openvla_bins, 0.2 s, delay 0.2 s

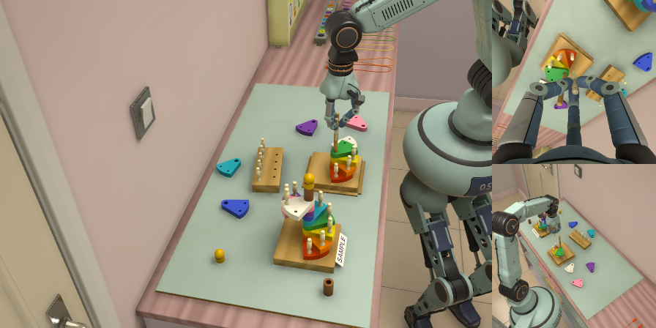R 235 -107 1321, 6 78 62, -99 -3 13, 5, tips 0 -10 146, 11 6 146, -8 4 146. Base. Camera 978, -7 -78 -62

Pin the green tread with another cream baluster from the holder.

141 127 154 129 130 130 0 128 128 128 128 128 128 128 128 128 128 128 128
